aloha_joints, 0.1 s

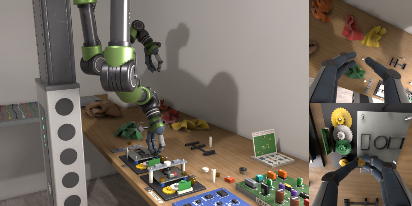R joints -49 -18 91 -29 -101 -46, 247 -111 842, 0 0 -100, -11 99 0, 9, tips 0 -15 144, 12 12 147, -12 11 147. L joints 22 -2 126 45 -106 99, 467 290 1141, 27 5 -96, 29 -96 3, 20, tips 0 20 146, 12 -18 147, -12 -18 147. Torso joints 826. Base. Camera -327 -1188 1330, 46 86 -22, 88 -47 -2
[0.388, -0.034, 2.203, 0.792, -1.857, 1.733, 0.16, 0.000, 0.020, 0.146, 0.012, -0.018, 0.147, -0.012, -0.018, 0.147, -0.850, -0.311, 1.593, -0.507, -1.766, -0.801, 0.07, 0.000, -0.015, 0.144, 0.012, 0.012, 0.147, -0.012, 0.011, 0.147, 0.826, 0.000, 0.000, 0.000]

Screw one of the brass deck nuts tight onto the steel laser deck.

[0.388, -0.034, 2.204, 0.792, -1.856, 1.734, 0.16, 0.000, 0.019, 0.146, 0.012, -0.018, 0.147, -0.012, -0.018, 0.147, -0.920, -0.377, 1.638, -0.648, -1.546, -1.103, 0.10, 0.000, -0.017, 0.144, 0.012, 0.014, 0.146, -0.012, 0.013, 0.147, 0.826, 0.000, 0.000, 0.000]
